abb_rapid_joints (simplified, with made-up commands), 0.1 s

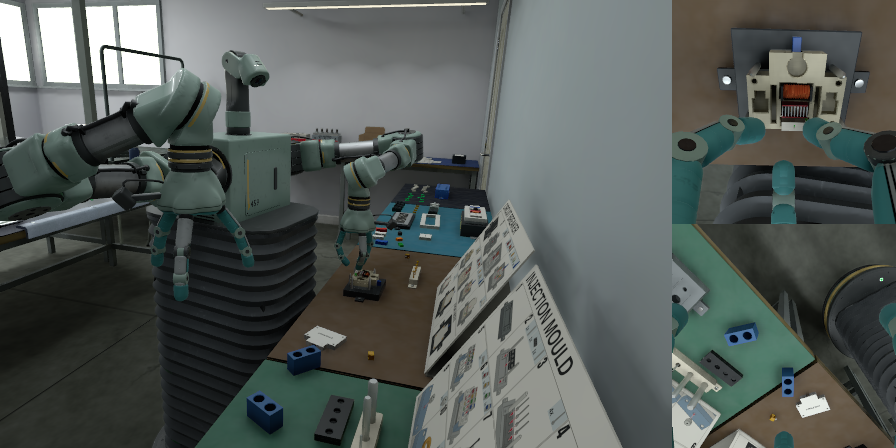R joints 155 86 -127 114 -136 150 30, 314 -478 241, 0 0 -100, -49 87 0, 142, tips 0 -82 147, 71 41 147, -71 41 147. L joints 100 28 -102 133 -117 94 27, 339 87 76, 0 0 -100, 66 -75 0, 33, tips 0 24 147, 21 -12 147, -21 -13 147. Torso joints 315. Base. Camera 763 -942 485, -41 87 -26, 90 44 4
T_ROB_R: MoveAbsJ [155.1,85.6,-126.6,114.4,-135.7,150.0,29.6], v10, fine, tool0;
T_ROB_R: g_MoveTo 142.1;
T_ROB_R: Set_thumb [0.0,-81.8,146.7];
T_ROB_R: Set_index [70.7,40.8,146.7];
T_ROB_R: Set_middle [-70.7,40.8,146.7];
T_ROB_L: MoveAbsJ [99.5,27.8,-102.4,133.0,-117.4,93.7,27.4], v10, fine, tool0;
T_ROB_L: g_MoveTo 33.1;
T_ROB_L: Set_thumb [0.0,24.5,146.7];
T_ROB_L: Set_index [21.3,-12.2,146.8];
T_ROB_L: Set_middle [-21.2,-12.6,147.0];
Set_torso [315.4];
Set_base [0.0,0.0,0.0];

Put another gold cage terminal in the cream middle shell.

T_ROB_R: MoveAbsJ [155.1,85.5,-126.5,114.5,-135.6,150.0,29.8], v10, fine, tool0;
T_ROB_L: MoveAbsJ [101.8,39.1,-103.9,134.9,-116.4,94.6,23.8], v500, fine, tool0;
T_ROB_L: g_MoveTo 32.9;
T_ROB_L: Set_thumb [0.0,24.6,146.7];
T_ROB_L: Set_index [21.0,-12.8,146.7];
T_ROB_L: Set_middle [-21.0,-12.6,147.0];
Set_base [0.1,-0.1,0.0];
